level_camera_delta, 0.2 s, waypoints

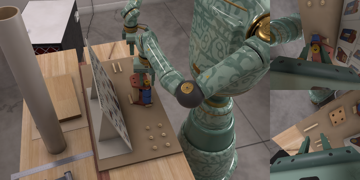R -41 846 1164, 0 100 0, -1 0 -100, 36. L 28 815 882, 1 100 0, -100 1 5, 36. Base. Camera 959, -2 70 72, 100 3 0

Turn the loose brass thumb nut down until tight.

R500500500 L499499500500450500500 B500500500
